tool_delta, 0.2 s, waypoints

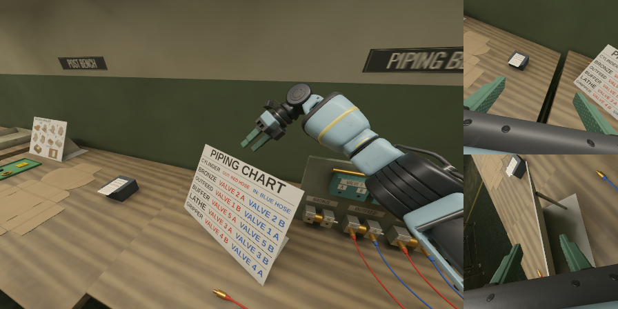R 64 238 478, -67 74 2, 59 52 62, 61. L -516 152 190, 9 55 83, 99 0 -11, 110. Base. Camera 1403, 0 49 87, 100 0 0

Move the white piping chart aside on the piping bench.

R493501510500500500500 L500500499500500500500 B500500500
